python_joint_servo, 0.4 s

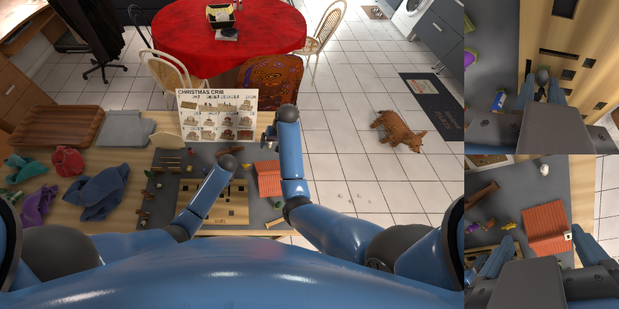R joints -4 18 97 0 -109 4, 553 -186 210, 10 0 -99, 0 -100 0, 94. L joints -30 6 85 -9 -96 -61, 422 56 60, 0 17 -98, -100 1 0, 24. Torso joints 801. Base. Head 0 60. Camera 97 0 910, 50 0 -87, 0 -100 0
right.servo_j([-0.063, 0.313, 1.695, -0.004, -1.903, 0.063])
right.gripper.move(0.094)
left.servo_j([-0.526, 0.108, 1.489, -0.154, -1.682, -1.070])
left.gripper.move(0.024)
torso.move(0.801)
base.move(0.000, 0.000, 0.000)
head.move(-0.001, 1.046)

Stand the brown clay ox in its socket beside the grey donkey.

right.servo_j([-0.063, 0.314, 1.693, -0.004, -1.902, 0.062])
left.servo_j([-0.518, 0.124, 1.553, -0.139, -1.758, -1.047])
left.gripper.move(0.037)
